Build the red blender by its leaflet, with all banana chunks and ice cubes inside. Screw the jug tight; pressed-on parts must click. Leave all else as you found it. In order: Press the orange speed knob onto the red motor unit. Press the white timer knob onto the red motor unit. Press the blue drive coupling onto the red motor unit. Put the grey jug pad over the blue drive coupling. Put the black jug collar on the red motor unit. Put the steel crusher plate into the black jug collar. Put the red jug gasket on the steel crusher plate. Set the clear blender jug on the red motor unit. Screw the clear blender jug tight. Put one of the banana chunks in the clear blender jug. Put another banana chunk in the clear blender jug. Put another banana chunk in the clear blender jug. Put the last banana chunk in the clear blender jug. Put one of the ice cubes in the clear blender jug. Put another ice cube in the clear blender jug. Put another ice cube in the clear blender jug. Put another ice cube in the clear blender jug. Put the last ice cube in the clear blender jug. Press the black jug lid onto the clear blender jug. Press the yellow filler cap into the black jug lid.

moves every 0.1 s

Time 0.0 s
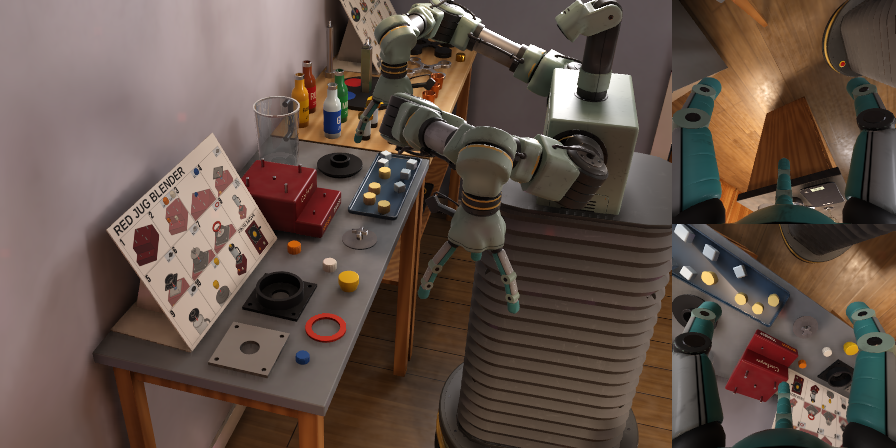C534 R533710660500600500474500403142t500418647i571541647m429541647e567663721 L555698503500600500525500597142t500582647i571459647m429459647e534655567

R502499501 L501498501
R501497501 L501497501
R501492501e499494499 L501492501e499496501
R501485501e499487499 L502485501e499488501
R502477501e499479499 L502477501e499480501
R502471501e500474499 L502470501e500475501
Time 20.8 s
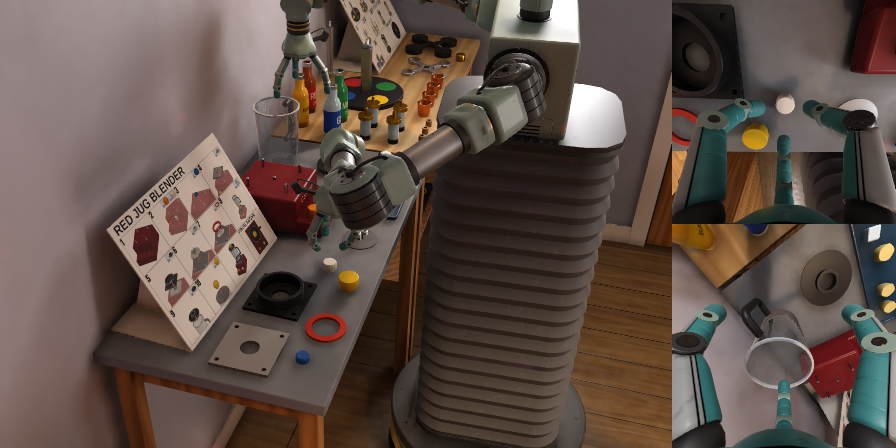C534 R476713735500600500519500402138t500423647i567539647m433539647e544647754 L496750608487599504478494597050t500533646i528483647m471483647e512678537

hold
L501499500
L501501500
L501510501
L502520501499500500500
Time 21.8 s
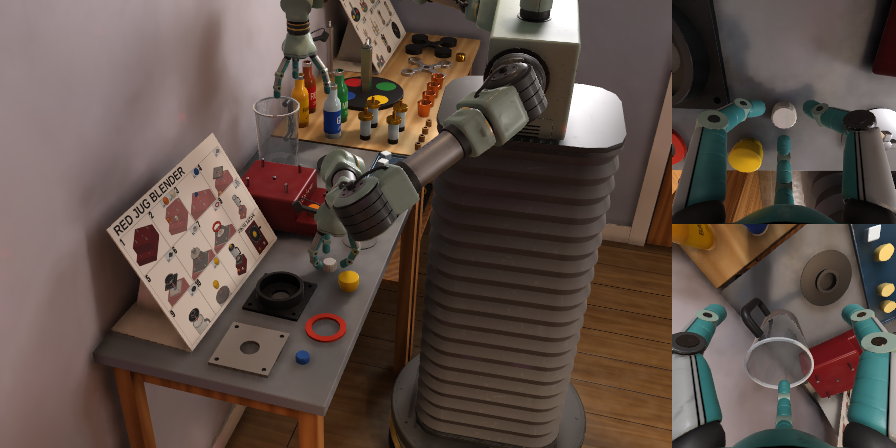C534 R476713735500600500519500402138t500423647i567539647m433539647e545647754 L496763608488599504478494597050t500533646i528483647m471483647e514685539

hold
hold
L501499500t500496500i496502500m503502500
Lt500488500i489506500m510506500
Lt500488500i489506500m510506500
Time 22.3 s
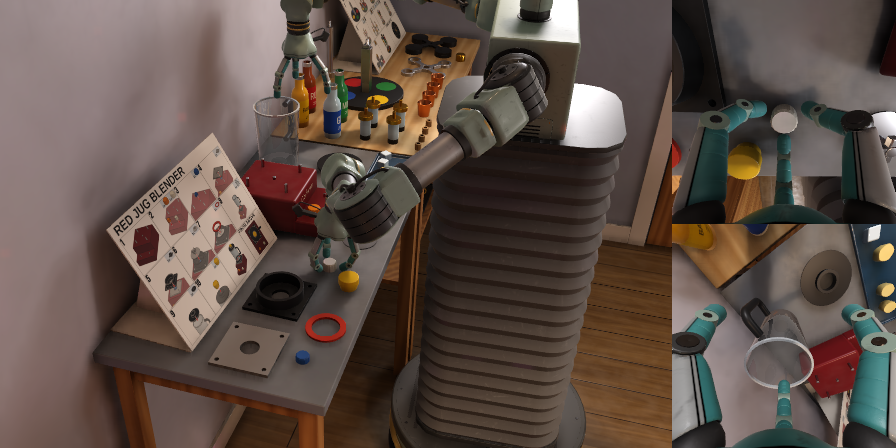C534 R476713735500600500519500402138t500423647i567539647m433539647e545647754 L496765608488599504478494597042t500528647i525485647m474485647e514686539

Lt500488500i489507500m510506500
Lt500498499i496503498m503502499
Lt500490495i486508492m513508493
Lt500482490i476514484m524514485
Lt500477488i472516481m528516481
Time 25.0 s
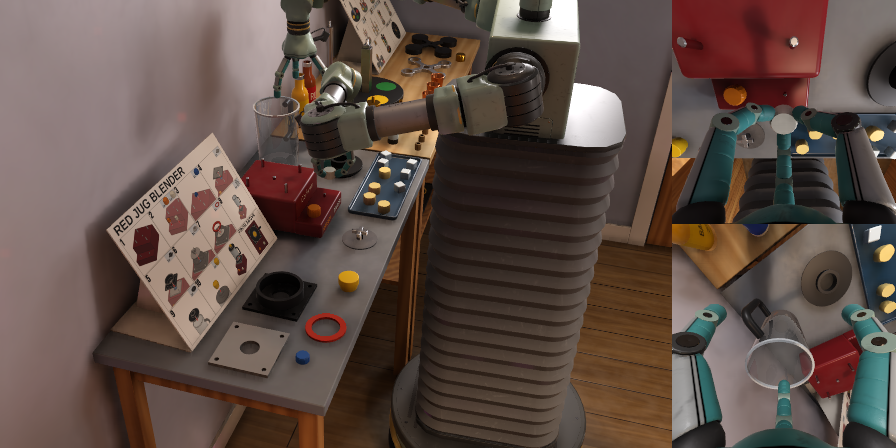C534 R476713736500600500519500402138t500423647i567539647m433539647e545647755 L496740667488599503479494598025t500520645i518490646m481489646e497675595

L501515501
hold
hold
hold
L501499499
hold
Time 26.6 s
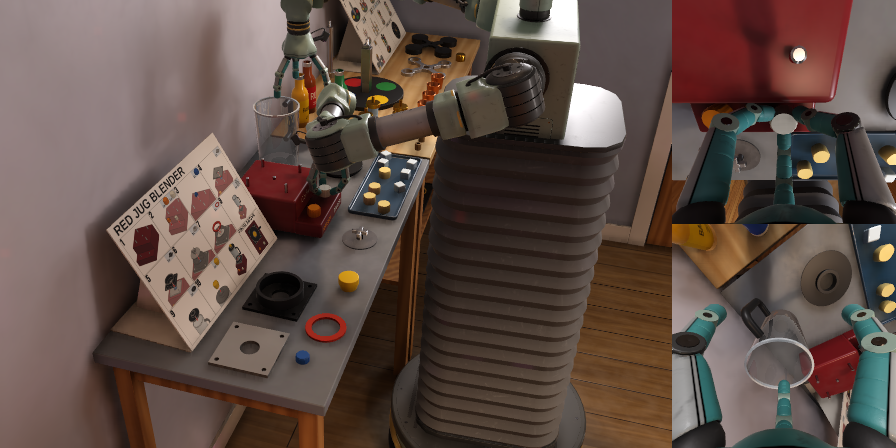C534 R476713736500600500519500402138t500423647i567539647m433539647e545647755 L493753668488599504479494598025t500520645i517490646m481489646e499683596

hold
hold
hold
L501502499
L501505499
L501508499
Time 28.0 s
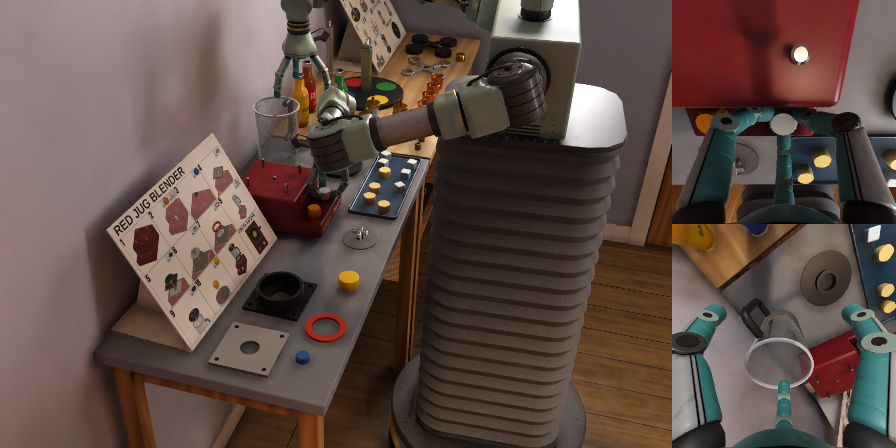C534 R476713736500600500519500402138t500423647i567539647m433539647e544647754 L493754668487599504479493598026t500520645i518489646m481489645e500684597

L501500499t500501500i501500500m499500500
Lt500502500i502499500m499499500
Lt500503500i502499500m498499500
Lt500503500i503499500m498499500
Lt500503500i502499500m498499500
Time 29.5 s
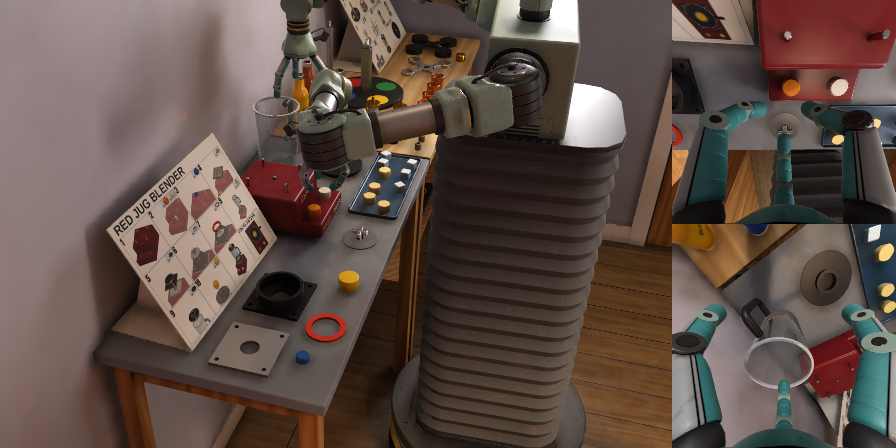C534 R476713735500600500519500402138t500423647i567539647m433539647e545647755 L491732640490599503479494598045t500531646i526484646m473485646e496668571

L496488431499500498500e516492435
L496491430499500498500
L496492430499500498500
L496495430499500498500
L495496430499500498500
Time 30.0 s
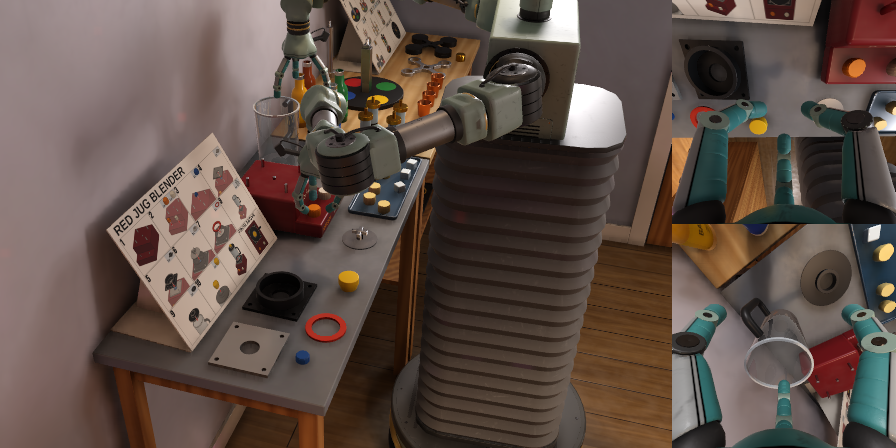C534 R476713735500600500519500402138t500423647i567539647m433539647e545647755 L489729611492600503479496598045t500531646i526484646m473485646e505664543

L496498430499500498500
L495499430499500498500
L496501430499500498500
L496502430499500498500
L496504431499500498500
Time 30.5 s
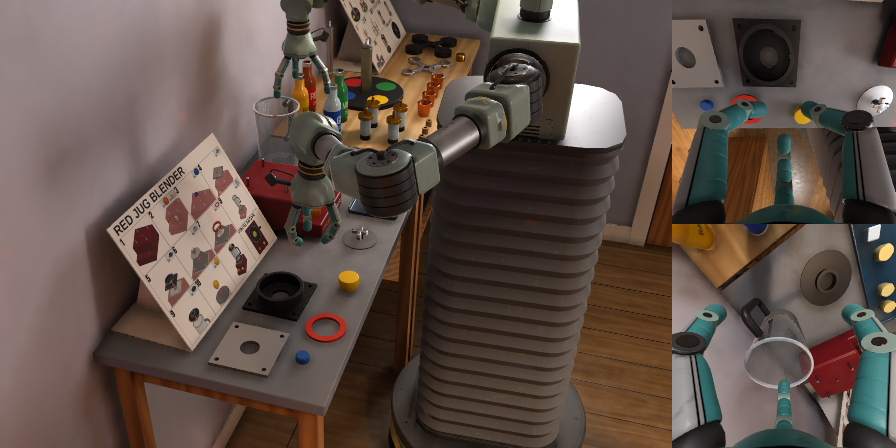C534 R476713735500600500519500402138t500423647i567539647m433539647e545647754 L486730581496600502479497598045t500531646i526484646m473485646e521660521

L496506431499500498500
L496508431499500498500
L496511431
L496514433499500498500
L496518435
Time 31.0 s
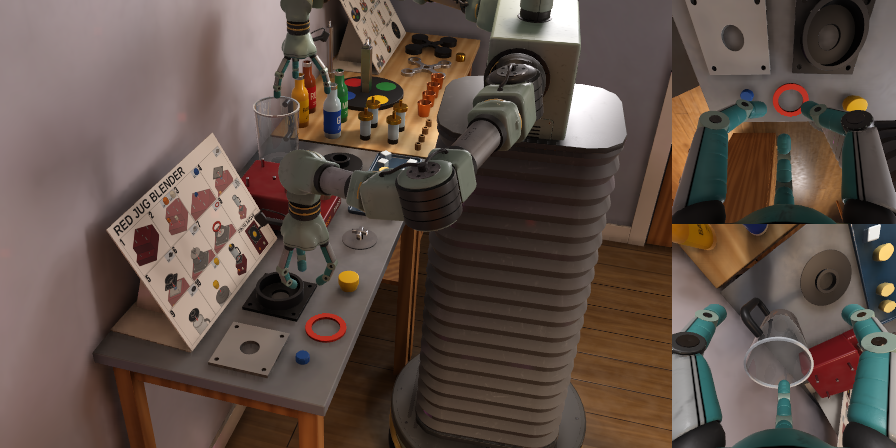C534 R476713735500600500519500402138t500423647i567539647m433539647e544647754 L484735552499600501479499598045t500531646i526484646m473485646e537659509

L497523440499500498500
L498528447
L498530462
L499529477
L500523490
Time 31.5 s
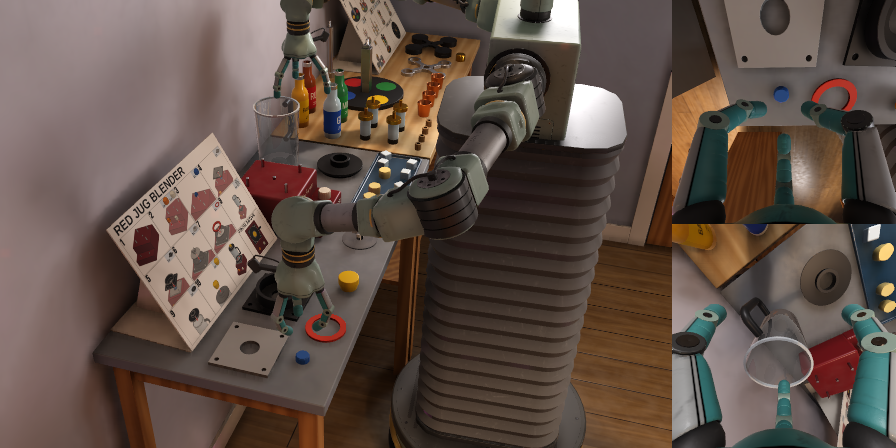C534 R476713735500600500519500402138t500423647i567539647m433539647e544647754 L483747534500600501479499598045t500531646i526484646m473485646e542660506

L501516497
L502508500
hold
hold
hold
hold
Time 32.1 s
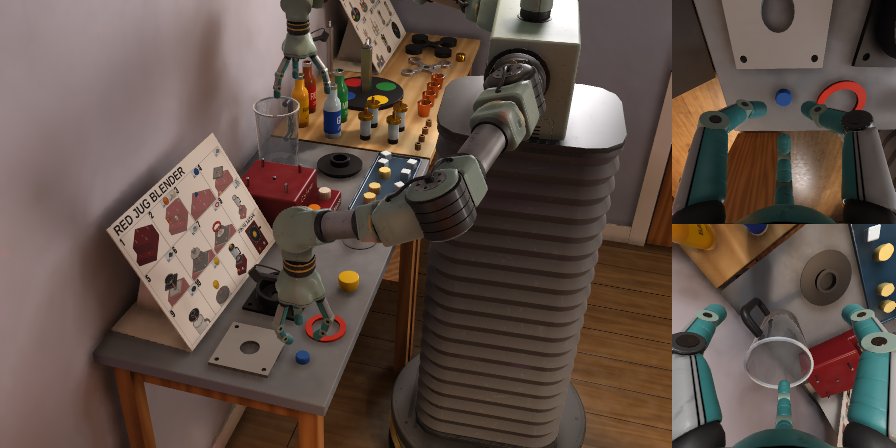C534 R476713735500600500519500402138t500423647i567539647m433539647e544647754 L483751533500600500479500598045t500531646i526484646m473485646e542662506

hold
hold
L501498502
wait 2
L501498502
hold
L501498501
hold
L501504500
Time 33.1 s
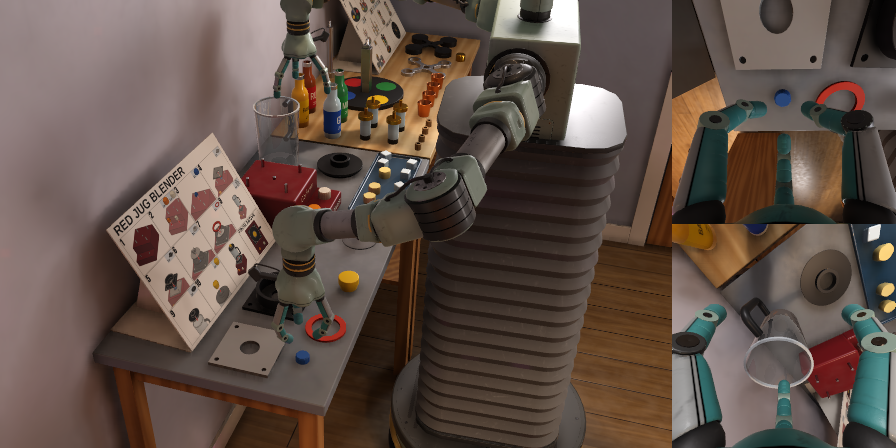C534 R476713735500600500519500402138t500423647i567539647m433539647e544647754 L483750534500600500479500598045t500531646i526484646m473485646e542662506

L501514500
L501525500
L501531500
L501531500
L501526500
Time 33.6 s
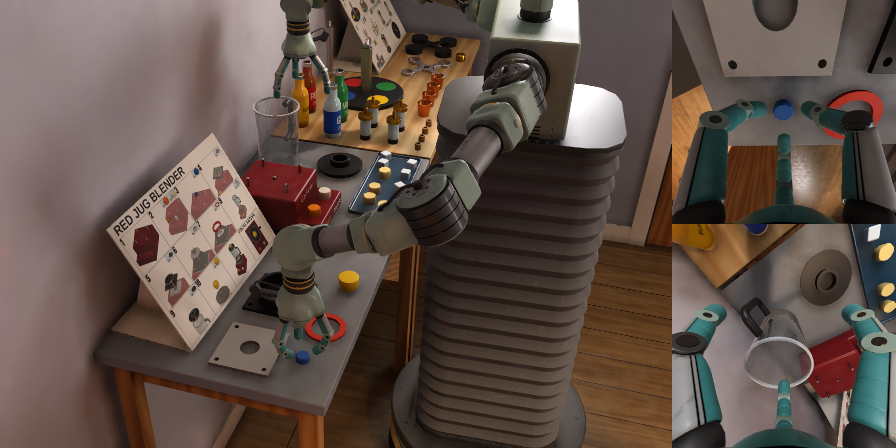C534 R476713735500600500519500402138t500423647i567539647m433539647e544647754 L483762533500600500479500598045t500531646i526484646m473485646e539666508

L502518500
hold
hold
hold
L501498501499500500500t500492500i494504500m507504500
Lt500489500i490506500m510506500
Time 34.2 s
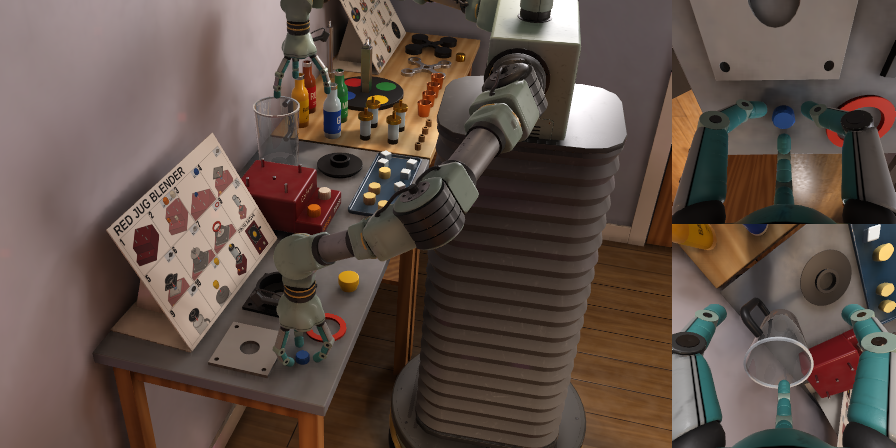C534 R476713735500600500519500402138t500423647i567539647m433539647e544647754 L483765533500600500479500598043t500529646i525485646m475485646e538668509

Lt500488500i490506500m510506500
Lt500490500i490506500m510505500
Lt500495498i493504497m507504497
Lt500486492i482511488m519511488
Lt500477486i471517478m529517478
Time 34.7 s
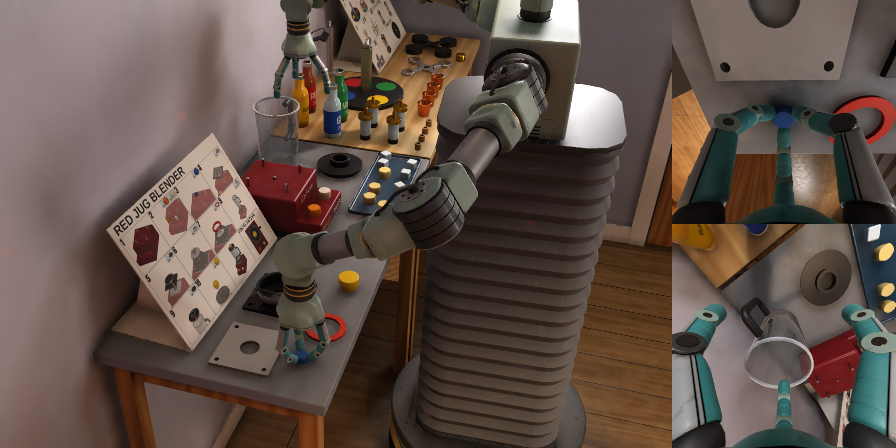C534 R476713735500600500519500402138t500423647i567539647m433539647e544647754 L483765533500600500479500598023t500519646i517490646m483491646e538668510

Lt500476485i470517477m530517477
Lt500476486i471517479m528516479
hold
Lt500477487
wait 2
L501483501
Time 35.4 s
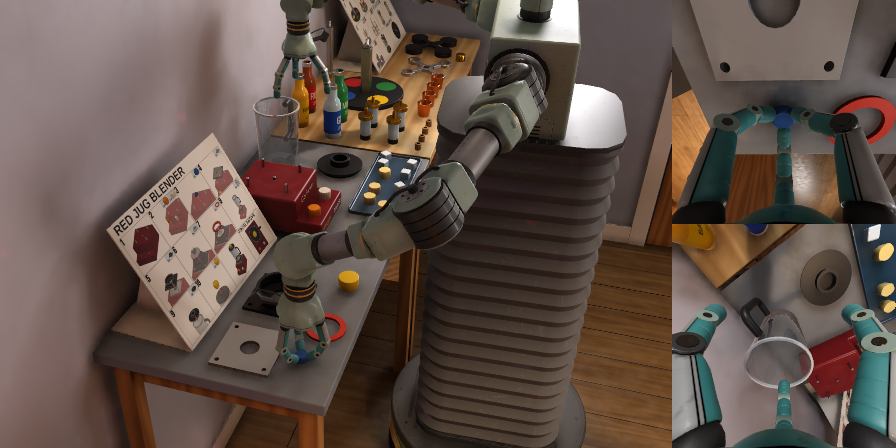C534 R476713735500600500519500402138t500423647i567539647m433539647e544647754 L483765533500600500479500598021t500518645i516490646m484491645e538668510

L501468504
L499451512
L498445523
L496444536e491483503
L494449545
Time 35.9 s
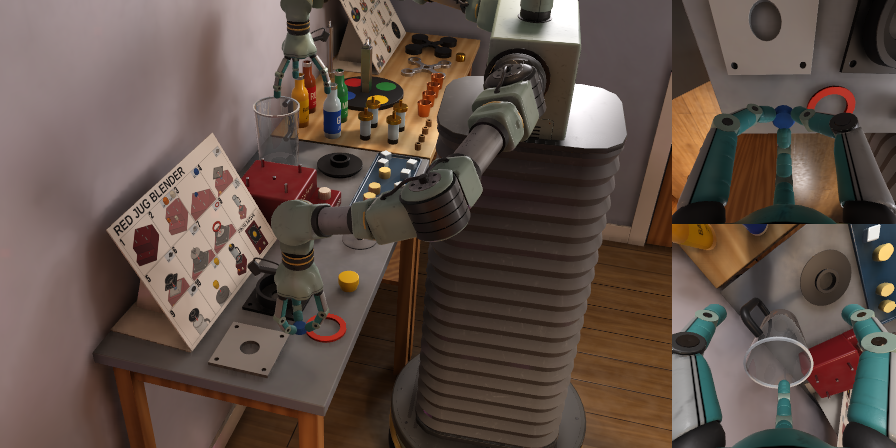C534 R476713735500600500519500402138t500423647i567539647m433539647e544647754 L482748539500600500479500598021t500518645i516490646m484491645e539662508

L493455552
L492460556
L492464559
L492468560i472519479
L492471562
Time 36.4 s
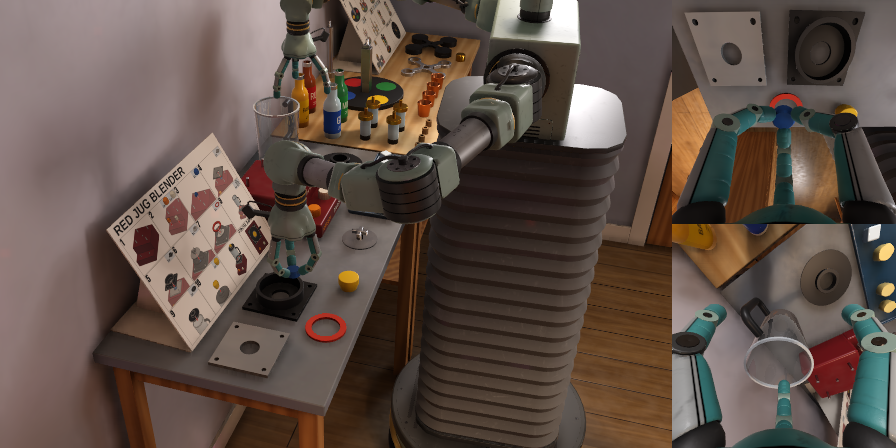C534 R476713735500600500519500402138t500423647i567539647m433539647e544647754 L478731563500600500479500598021t500518645i516490646m484491645e528658515

L492474563
L492476565
L492478565
L491480566
L491482566
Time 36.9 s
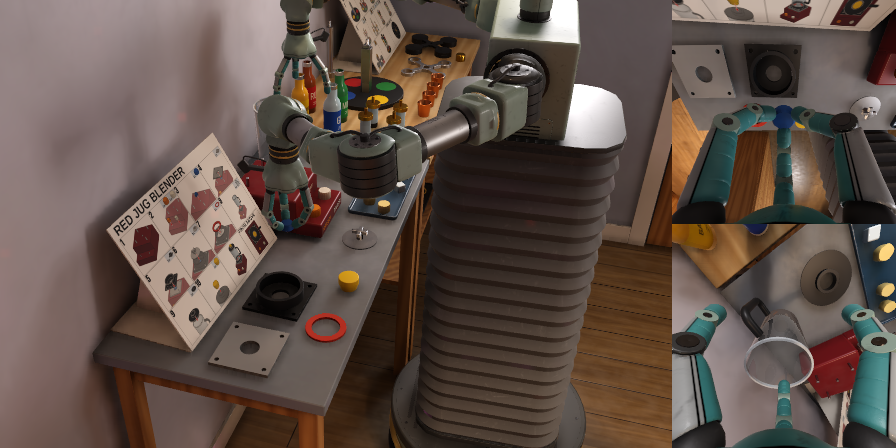C534 R476713735500600500519500402138t500423647i567539647m433539647e545647754 L474722589500600499479501598021t500518645i517490646m485491645e512656531

L491484566
L492486566
L491487566
L491489567
L491491567501500501500
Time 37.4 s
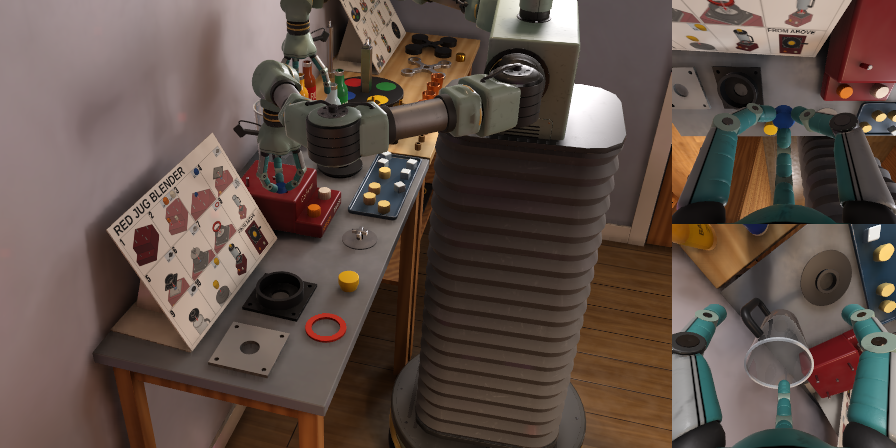C534 R476713735500600500519500402138t500423647i567539647m433539647e545647755 L469716617500600499479501598021t500518645i517490646m485491645e499654554

L491494567
L491496567
L491498567
L491502566
L491507565
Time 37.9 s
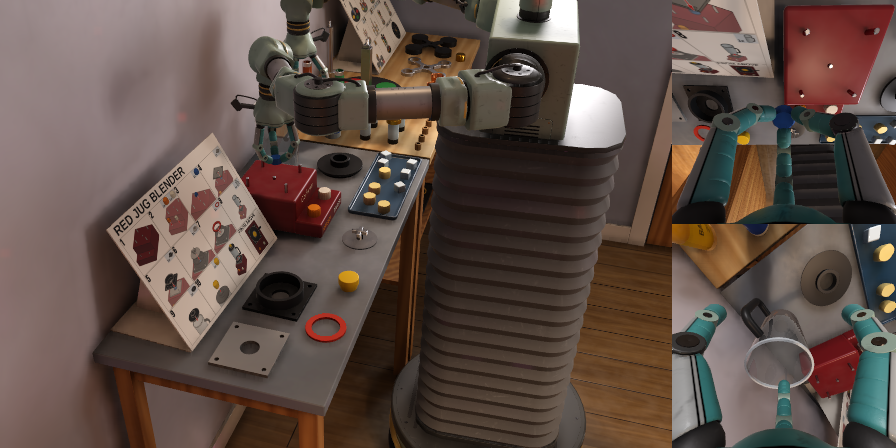C534 R476713736500600500519500402138t500423647i567539647m433539647e545647755 L465715646500600500479500598021t500518645i517490646m485491645e494654581

L492516560
L494523552
L496528535
L498529519
L500523506
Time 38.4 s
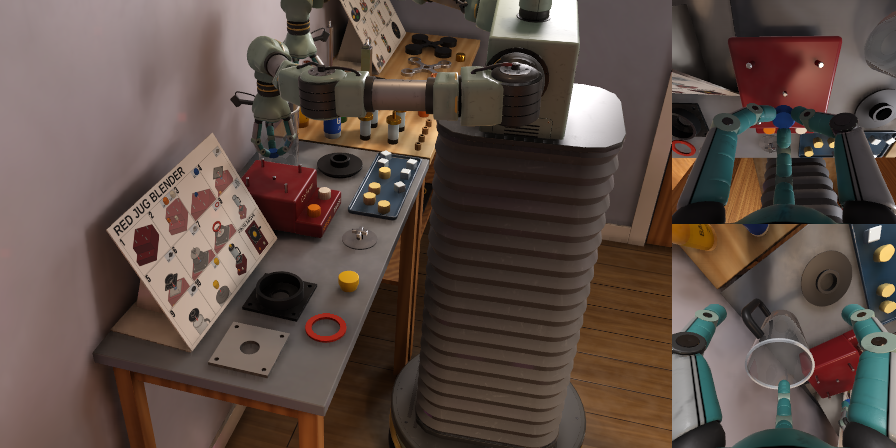C534 R476713736500600500519500402138t500423647i567539647m433539647e545647755 L462725667500600499479501598021t500518645i517490646m485491645e495659604

L501517500
hold
hold
L501500499
hold
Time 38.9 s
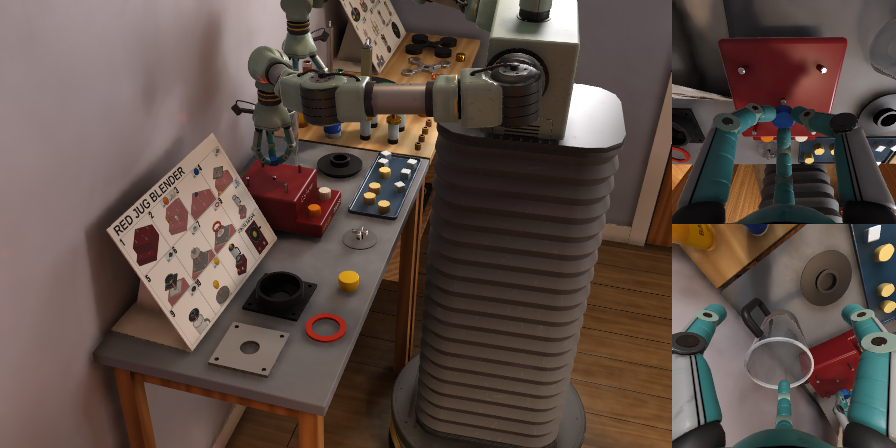C534 R476713736500600500519500402138t500423647i567539647m433539647e545647755 L462730667500600500479500598021t500518645i517490646m485491645e496662605

L501499499
hold
hold
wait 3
L501507498499500499500
L501515498
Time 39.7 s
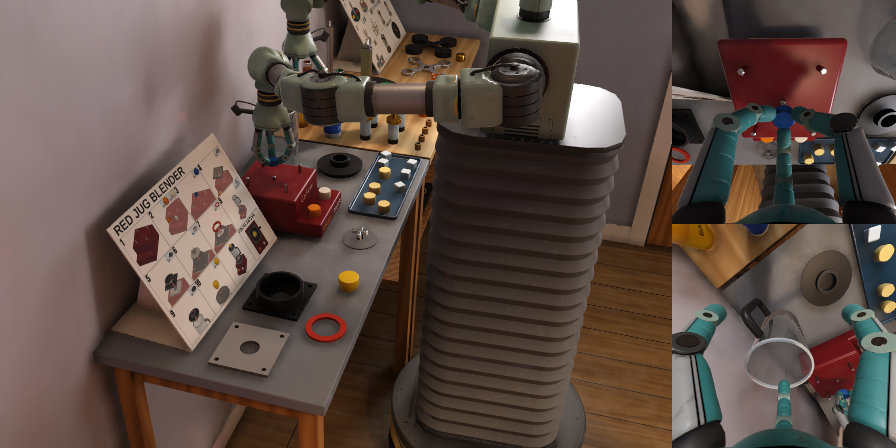C534 R476713736500600500519500402138t500423647i567539647m433539647e545647755 L462731667500600499479501598021t500518645i517490646m485491645e496662605

L502522498499500498500
L502521498i471518478m527517480
L502517498499500499500
L501512498
L502510498
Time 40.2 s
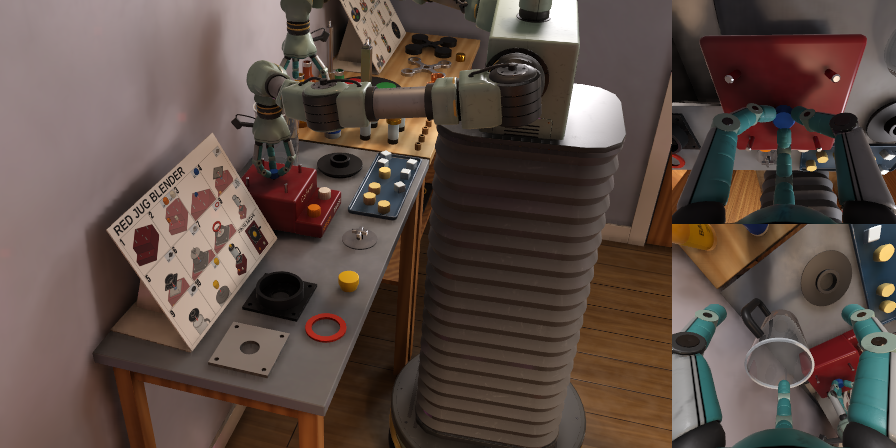C534 R476713736500600500519500402138t500423647i567539647m433539647e545647755 L462739667502600498479502598021t500518645i516490646m484491645e497667608

L502510498
L502512498
L502514498
hold
hold
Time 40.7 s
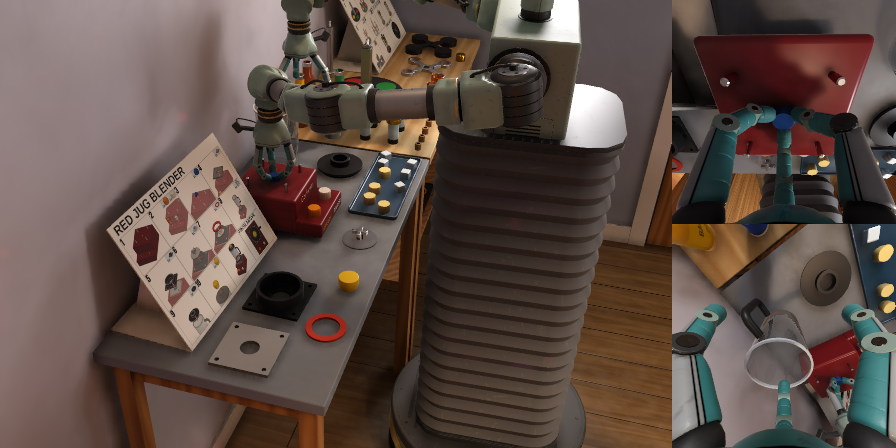C534 R477713736500600500519500402138t500423647i567539647m433539647e545647754 L462741667501600498479502598021t500518645i516490645m484491645e498669609

L502508498i472517479m529516479
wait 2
L502504498t500488495i484510492m516509492
L502500498t500501500i500501500m500501500
Lt500502500i501500500m499500500
L502500498t500503500i502499500m498499500
Lt500503500i502499500m498499500
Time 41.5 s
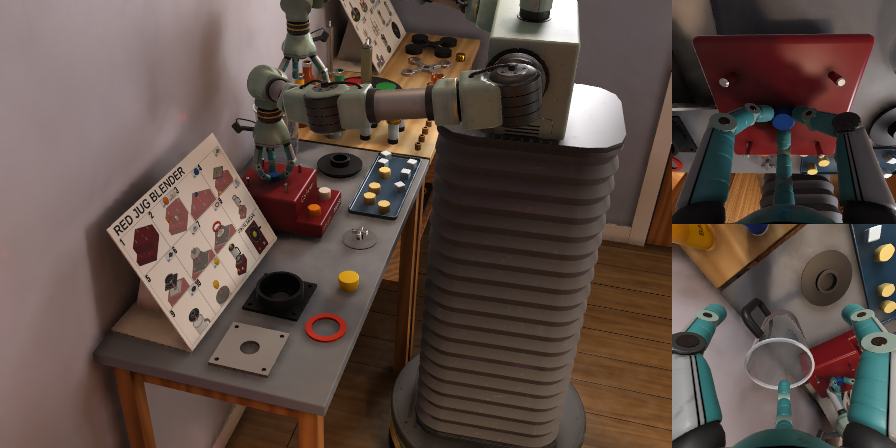C534 R476713736500600500519500402138t500423647i567539647m433539647e544647754 L462741667502600498479502598026t500520645i518488645m482489646e498669609

Lt500506500i504498500m495497500
Lt500506501i505498501m494497501
hold
L501498498
L501498497
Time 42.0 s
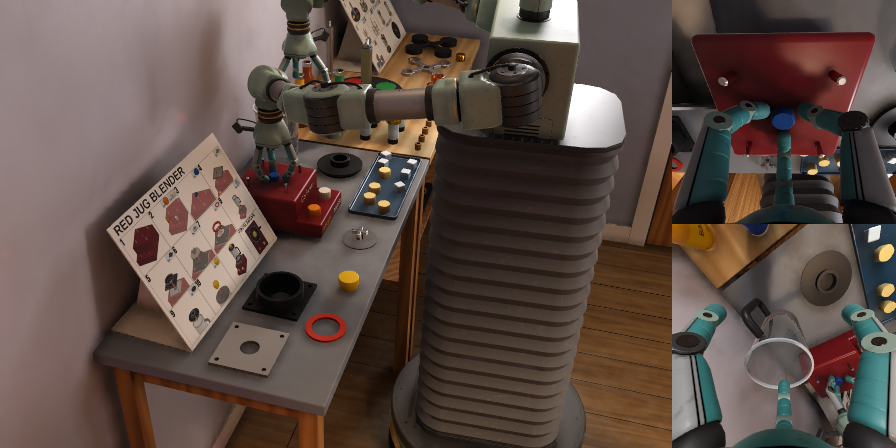C534 R476713736500600500519500402138t500423647i567539647m433539647e545647755 L462741667502600498479502598038t500527646i523486646m476486647e498669608

L501498496t500501500
L501498496
hold
hold
hold
L501485496
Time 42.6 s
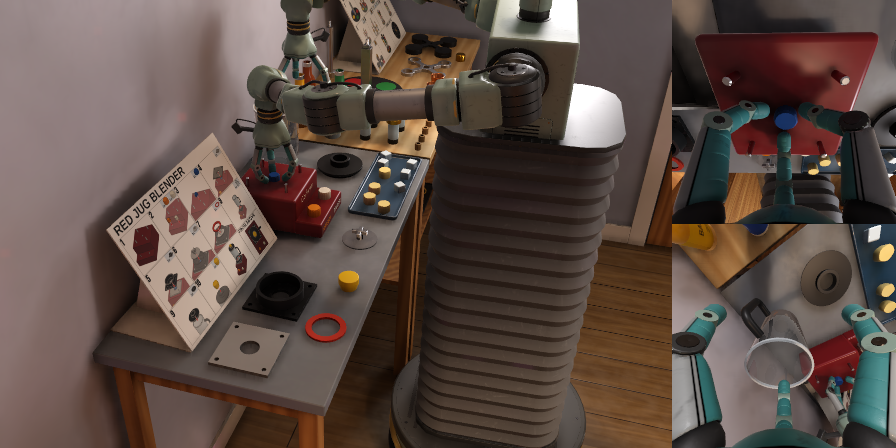C534 R476713736500600500519500402138t500423647i567539647m433539647e545647755 L462741666502600498479502598039t500528646i524486646m476486647e498669608

L501471492e496486493
L500459477501502500500e491480476
L500459461501504500500
L499466445501506500500
L499474438500507500500
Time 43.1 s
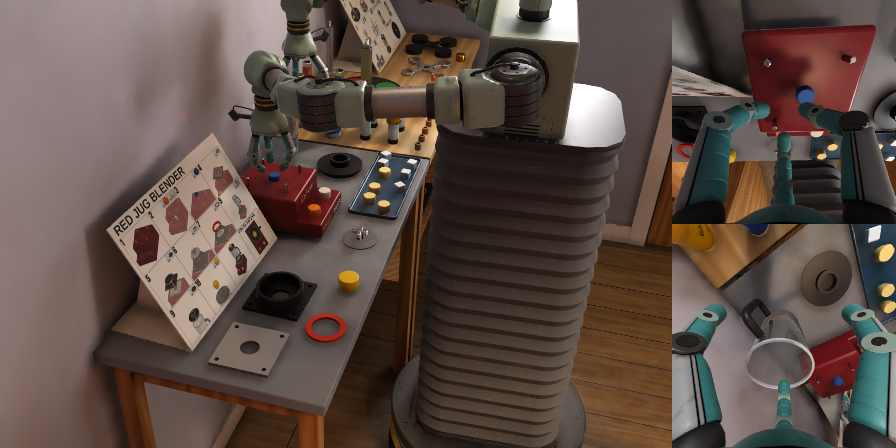C534 R476713736500600500519500402138t500423647i567539647m433539647e545647755 L461728656501600499483501598039t500528646i524486646m476486647e494661594

L499482434500507499500
L498487434500508499500
L498491433500508499500
L498494433500508500500
L498495432500507500500
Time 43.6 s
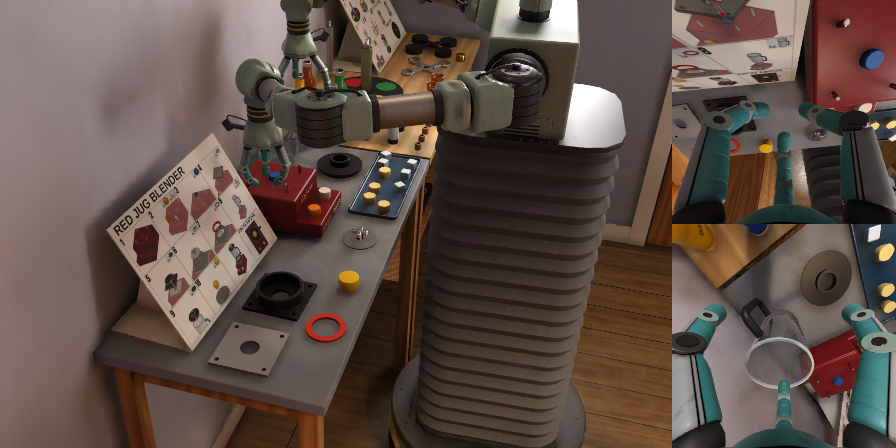C534 R476713736500600500519500402138t500423647i567539647m433539647e545647755 L460723628501600499494501600039t500528646i524486646m476486647e495656568

L498497432500507500500
L499499433500507500500e517500451
L499501433500508500500e519502453
L499502433500508500500
L498504433500508500500
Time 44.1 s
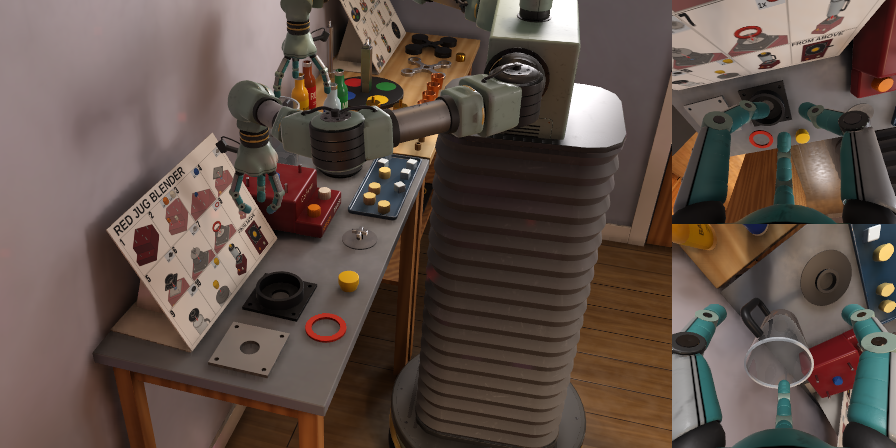C534 R476713735500600500519500402138t500423647i567539647m433539647e545647755 L459723600501600499505501600039t500528646i524486646m476486647e503655546

L498505434500507500500
L498506434500507500500
L498508434500507500500
L498510434500507500500
L499513435500507500500
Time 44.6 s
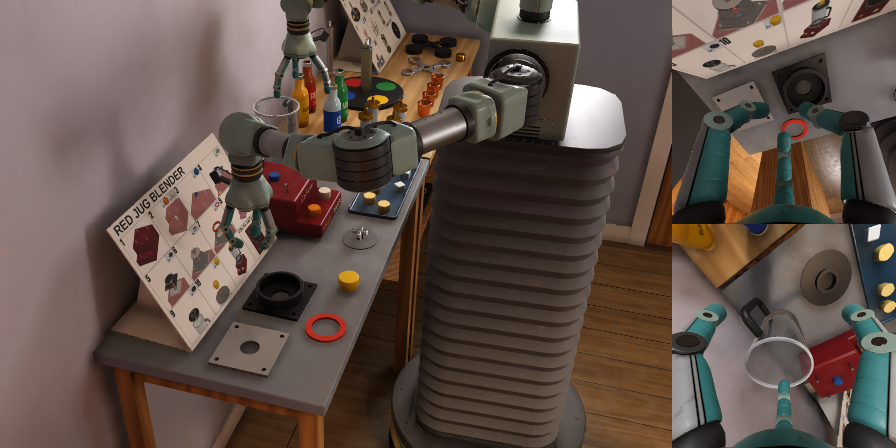C534 R476713735500600500519500402138t500423647i567539647m433539647e545647755 L457726572501600500516500599039t500528646i524486646m476486647e513655530

L499515436500508500500
L499518437500508501500
L498522439500507501500
L499527445500506501500
L499530454500505500500
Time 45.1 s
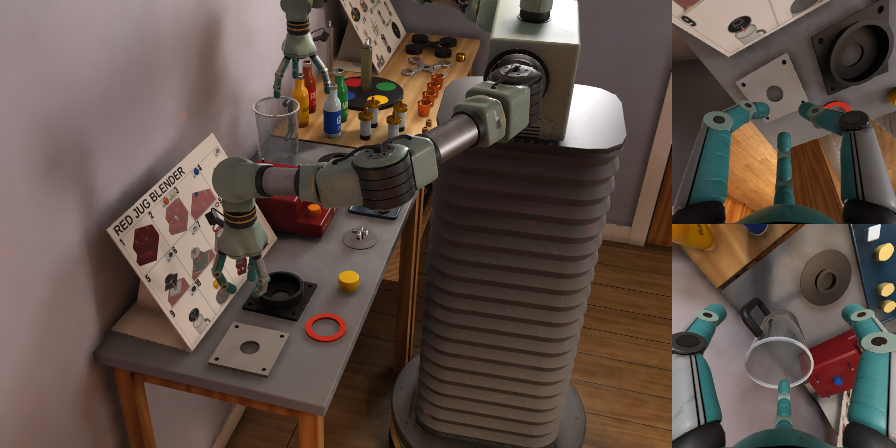C534 R476713735500600500519500402138t500423647i567539647m433539647e545647754 L456735545501600500526500597039t500528646i524486646m476486647e521658521

L500531468
L501528481499502500500
L501522493499501501500
L501514499
L501507501
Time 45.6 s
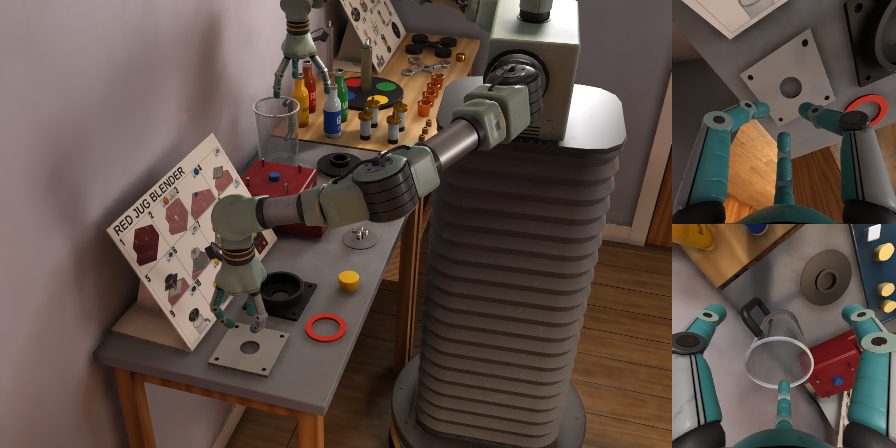C534 R476713735500600500519500402138t500423647i567539647m433539647e545647754 L456747536501600500529500596039t500528646i524486646m476486647e521664522

hold
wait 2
L502498501
hold
Lt500505501i504498501m496498501
Lt500525504i522487504m478487504
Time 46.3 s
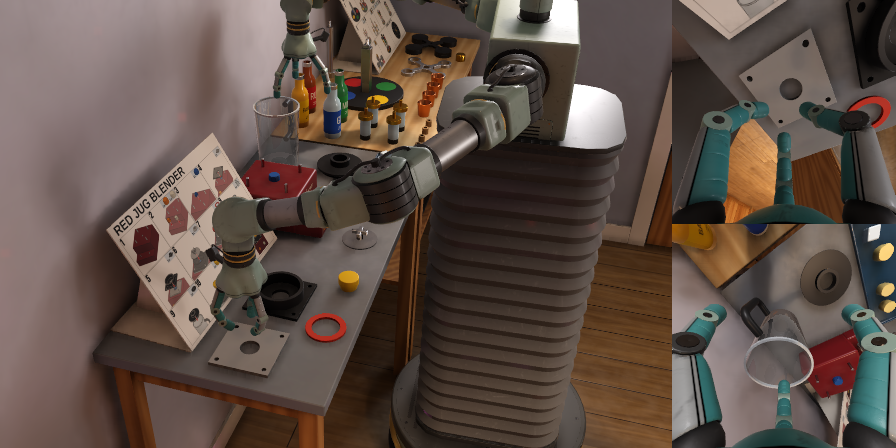C534 R476713735500600500519500402138t500423647i567539647m433539647e545647754 L456748536500600500529500596045t500531647i526485647m474485647e521664522

Lt500553498i547473498m453472497
Lt500565486i562465484m440465485
Lt500553480i552470478m449471478
Lt500532481
Li512493490
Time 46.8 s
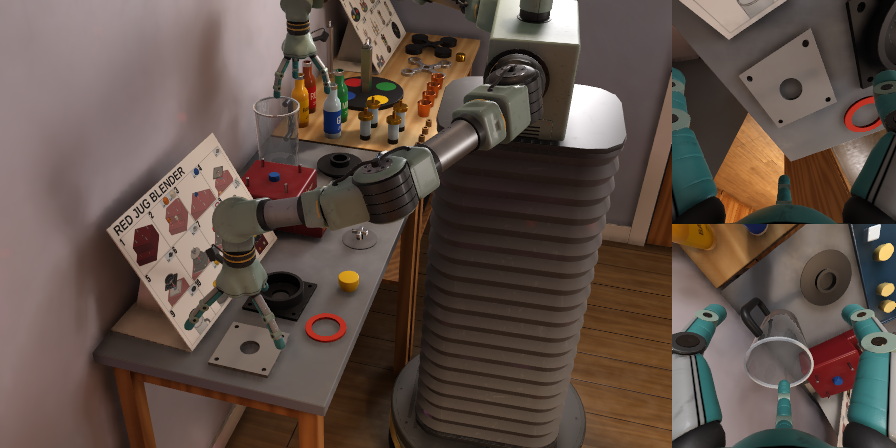C534 R476713735500600500519500402138t500423647i567539647m433539647e545647754 L456748536500600500529500596142t500601634i594446631m407447631e521664522

Lt500507494
Lt500507494
Lt500502497m499499499
L501499501t500498501i498501502m503501502
L501509501t500489509i490506508m511506508
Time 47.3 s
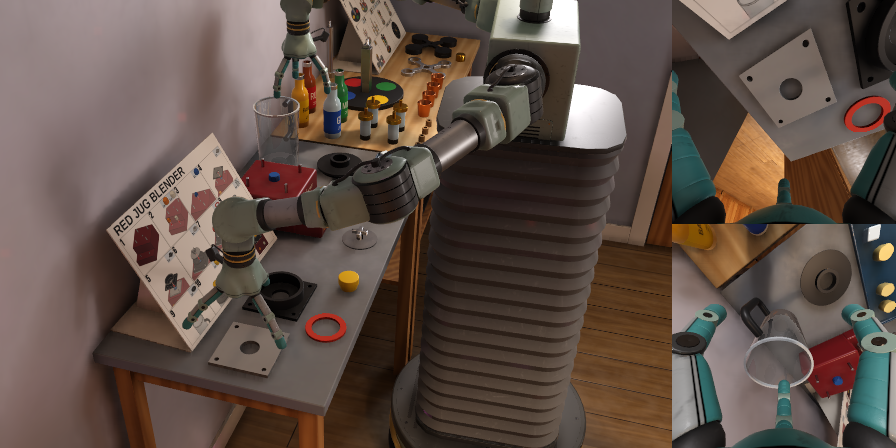C534 R476713735500600500519500402138t500423647i567539647m433539647e545647754 L456748536500600500529500596142t500607628i595446630m406446630e521664522

L501523502t500488510i489506508m512507509
L501536503t500488510i490506507m511506508
L501542503i492504505m508505506
L501539503t500495504i494504505
L501532501500501501500t500495503i495503504m504503503
